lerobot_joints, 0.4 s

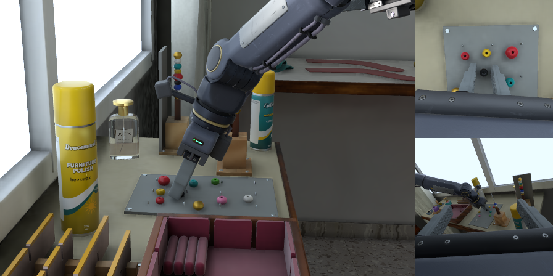R joints 76 -3 -6 140 64 93 39, 278 -301 310, 84 54 -7, 50 -82 -28, 110. L joints -4 69 20 76 106 -39 58, 625 19 22, 38 -5 -92, -14 -99 0, 25. Torso joints 498. Camera 561 888 374, 2 -96 -29, -100 -3 2
{"right_j1.pos": 75.7, "right_j2.pos": -2.9, "right_j3.pos": -5.6, "right_j4.pos": 139.8, "right_j5.pos": 64.4, "right_j6.pos": 93.1, "right_j7.pos": 38.7, "right_grip.pos": 100, "left_j1.pos": -4.4, "left_j2.pos": 68.6, "left_j3.pos": 19.7, "left_j4.pos": 76.3, "left_j5.pos": 106.1, "left_j6.pos": -38.7, "left_j7.pos": 58.2, "left_grip.pos": 22, "t1.pos": 498.3}

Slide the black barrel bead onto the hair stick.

{"right_j1.pos": 75.7, "right_j2.pos": -2.9, "right_j3.pos": -5.6, "right_j4.pos": 139.8, "right_j5.pos": 64.4, "right_j6.pos": 93.1, "right_j7.pos": 38.7, "right_grip.pos": 100, "left_j1.pos": -4.5, "left_j2.pos": 68.6, "left_j3.pos": 19.7, "left_j4.pos": 76.3, "left_j5.pos": 106.2, "left_j6.pos": -38.8, "left_j7.pos": 58.4, "left_grip.pos": 0, "t1.pos": 498.3}
